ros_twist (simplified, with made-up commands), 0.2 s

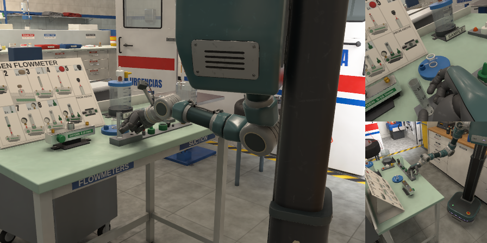R 520 -406 49, 72 34 -61, 42 -91 0, 17, tips 17 24 107, 17 69 107, 6 43 74, -10 40 66, -21 39 59. Base. Camera -106 652 395, 34 -91 -25, -94 -35 2

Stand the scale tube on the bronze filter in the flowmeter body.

twist: {linear: {x: 0.015, y: 0.010, z: -0.015}, angular: {x: 0.00, y: 0.00, z: 0.00}}
gripper: {position: 0.017}
thumb: {thumb_x: 0.000, thumb_y: 0.000, thumb_z: 0.000}
index: {index_x: 0.000, index_y: 0.000, index_z: 0.000}
middle: {middle_x: 0.000, middle_y: 0.000, middle_z: 0.000}
ring: {ring_x: 0.000, ring_y: 0.000, ring_z: 0.000}
little: {little_x: 0.000, little_y: 0.000, little_z: 0.000}
cmd_vel: {linear: {x: 0.000, y: 0.000}, angular: {z: 0.00}}
